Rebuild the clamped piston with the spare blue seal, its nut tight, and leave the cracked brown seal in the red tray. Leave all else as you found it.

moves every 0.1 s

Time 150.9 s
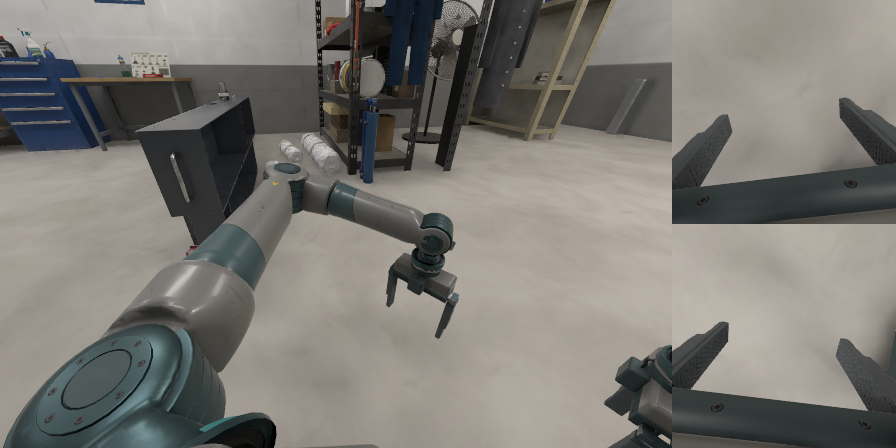C532 R616632290500600500420500440128e652550215 L552636352500600500574500432128e472554379 E543531

B532490583
B530490578
B529491574
B527491569
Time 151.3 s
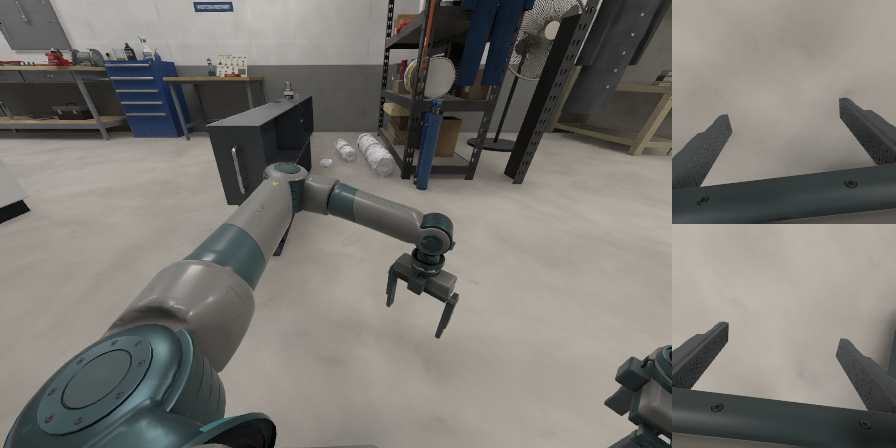C532 R616632290500600500420500440128e652550215 L551636352500600500574500432128e472554379 E543531

B524492563
B521492555
B518493547
B515494539
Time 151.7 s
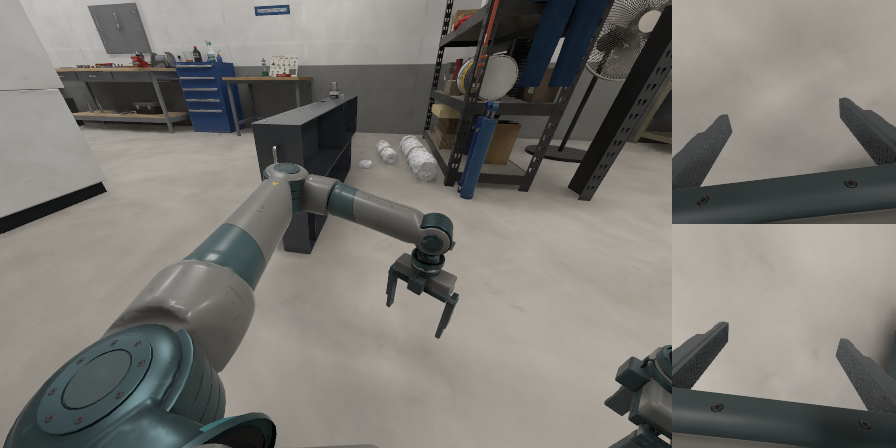C532 R616632290500600500420500440128e652550215 L551636352500600500574500432128e472554379 E543531

B512496531
B508497522
B505498513
hold
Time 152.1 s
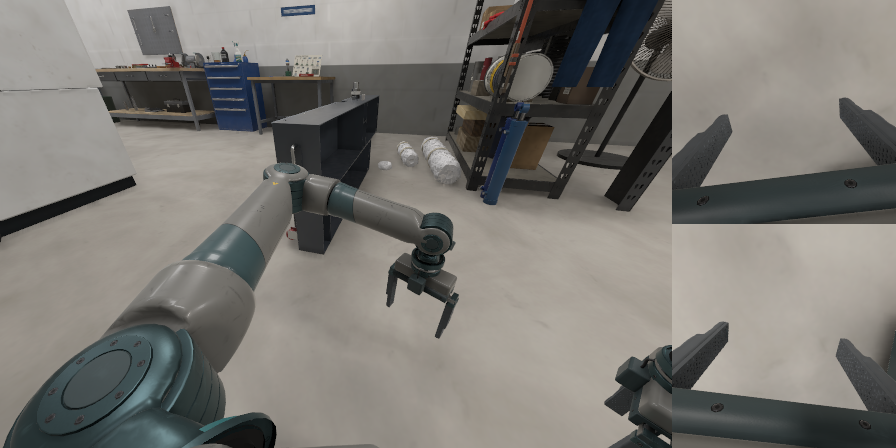C532 R616632290500600500420500440128e652550215 L552636352500600500574500432128e472554379 E543531

hold
hold
hold
E498500
E483499
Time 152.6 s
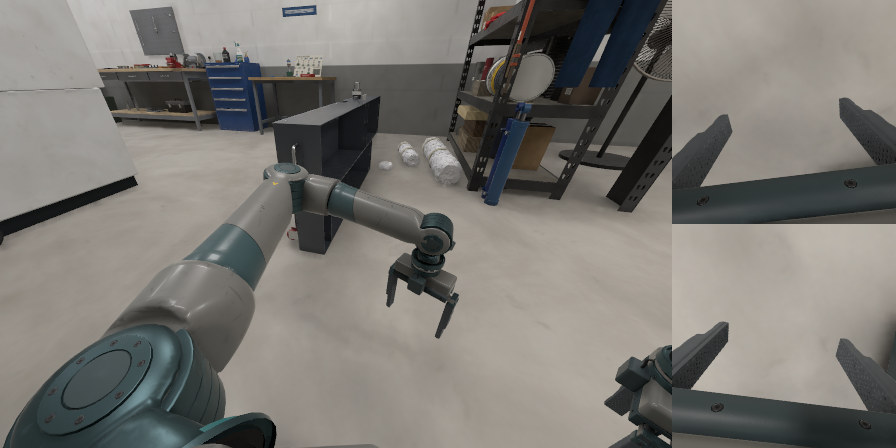C532 R616632290500600500420500440128e652550215 L551636352500600500574500432128e472554379 E543531

E455497
E421494
E396491
E389490
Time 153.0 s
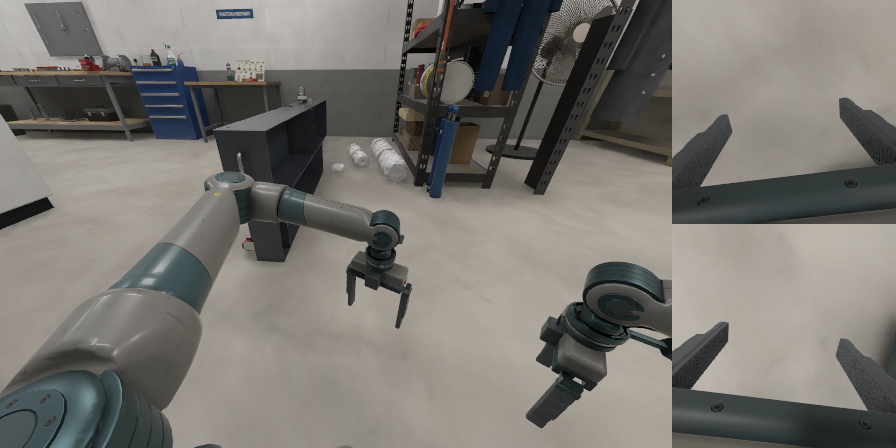C530 R597632316500600500438500422128e651550253 L519637361500600500588500453128e435555367 E529530

E403492
E435495
hold
hold
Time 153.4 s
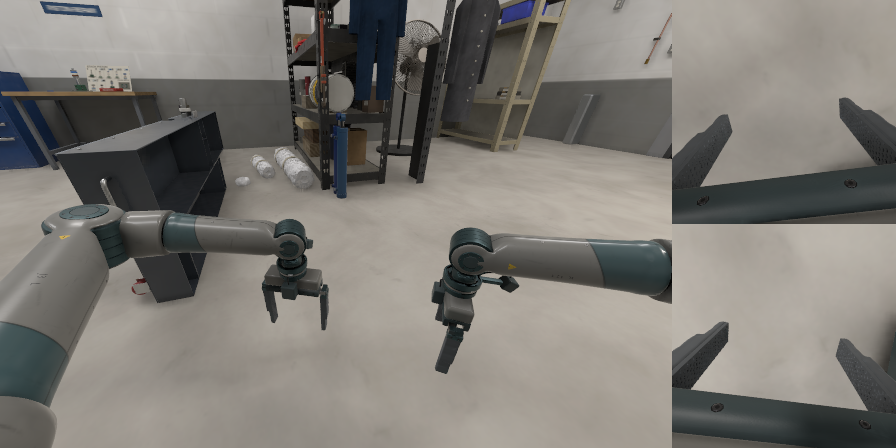C529 R563633343500600500467500406128e635551300 L475637359500600500599500484128e394555337 E509529

hold
hold
hold
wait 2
B502499501
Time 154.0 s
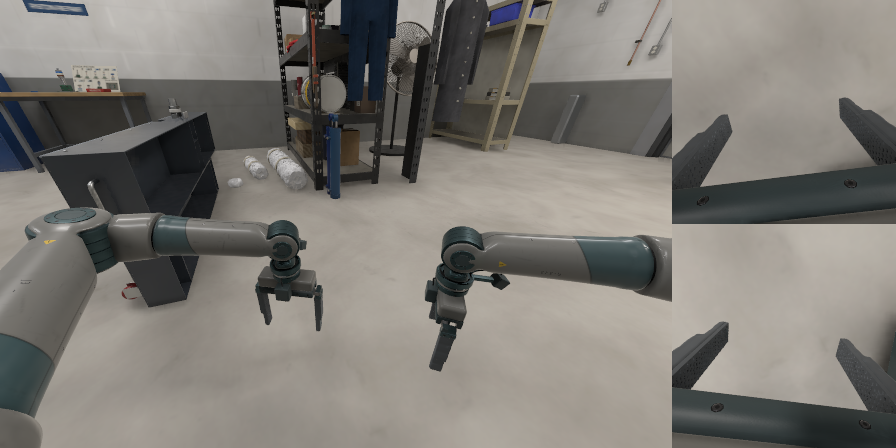C529 R561633344500600500468500405128e634551302 L473637359500600500599500486128e392555336 E509529

B505497502
B510493503
B515490503
B520488504
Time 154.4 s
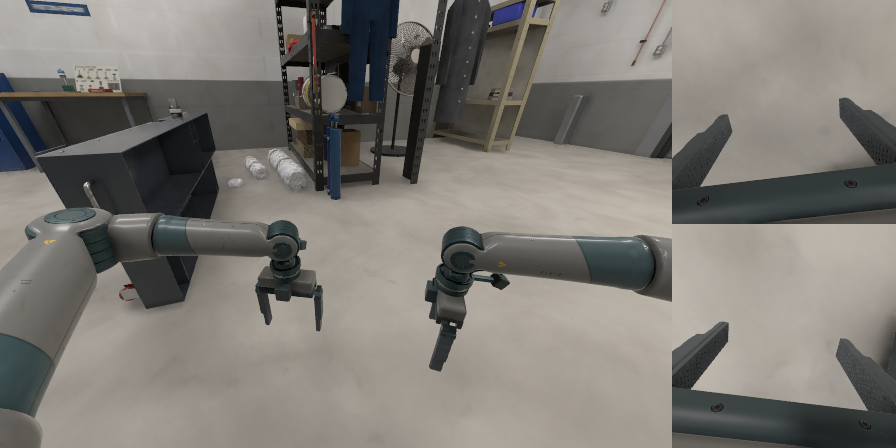C529 R561633344500600500468500405128e633551301 L473637359500600500599500486128e391555335 E509529

B524485506
B527483508
B531480508
B536477509
